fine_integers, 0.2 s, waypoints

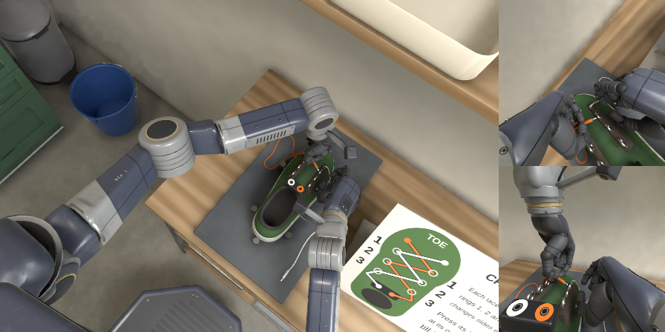R 617 -49 88, 41 49 -77, 91 -19 36, 4, tips 18 33 106, 18 61 108, 6 44 74, -10 40 66, -22 39 60. L 629 7 93, -41 3 -91, -88 26 40, 0, tips 17 -37 106, 20 -52 109, 7 -44 67, -10 -42 60, -21 -41 54. Base. Camera 197 -62 1011, 32 18 -93, 62 -78 6
61657,-4877,8829,-21179,-19412,-10270,415,1765,3319,10612,1810,6111,10789,644,4358,7411,-988,4025,6613,-2155,3914,5992,62873,687,9308,16975,-22230,-3957,0,1738,-3676,10630,1951,-5212,10852,659,-4357,6742,-966,-4166,5968,-2120,-4060,5408,0,0,0

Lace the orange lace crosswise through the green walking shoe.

61721,-4785,8732,-21135,-19172,-9720,467,1774,3312,10605,1827,6127,10816,637,4427,7425,-995,3972,6653,-2135,3915,6004,62893,706,9279,17317,-22040,-3924,0,1768,-3982,10490,1989,-4926,10705,660,-4358,6755,-973,-4164,5962,-2087,-4062,5423,-2,-7,-1
